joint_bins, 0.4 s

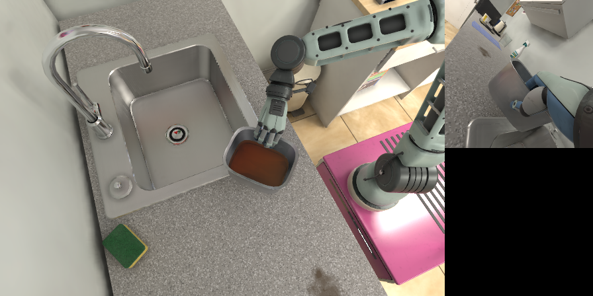R joints -66 -24 -94 110 40 66 -104, 692 -265 101, 27 29 -92, 49 78 39, 0, tips 14 33 103, 17 44 105, 5 42 104, -11 40 101, -23 42 91. Camera 908 -59 709, -15 -36 -92, -93 37 0

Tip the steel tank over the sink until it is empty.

96 114 89 90 117 150 192 0 128 128 128 128 128 128 128 127 127 128 128 129 128 128 128
